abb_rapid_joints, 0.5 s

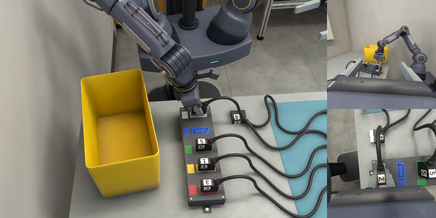R joints 12 34 33 99 -25 53 129, 473 -81 72, 3 32 -95, 99 -13 -1, 19. L joints 46 14 19 94 57 98 64, 417 237 308, 12 -99 -7, -99 -12 -1, 110. Torso joints 467. Camera 1075 -268 891, -60 8 -80, 17 98 -4
T_ROB_R: MoveAbsJ [11.8,34.3,32.8,98.7,-25.0,52.7,128.6], vmax, fine, tool0;
T_ROB_R: g_MoveTo 19.2;
T_ROB_L: MoveAbsJ [45.5,14.2,19.4,93.7,56.9,98.3,63.9], vmax, fine, tool0;
T_ROB_L: g_MoveTo 110.0;
Set_torso [467.3];

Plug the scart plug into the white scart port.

T_ROB_R: MoveAbsJ [11.7,35.1,32.2,99.0,-25.5,51.6,128.6], vmax, fine, tool0;
T_ROB_R: g_MoveTo 0.1;
T_ROB_L: MoveAbsJ [45.5,14.3,19.4,93.6,56.9,98.3,64.0], vmax, fine, tool0;
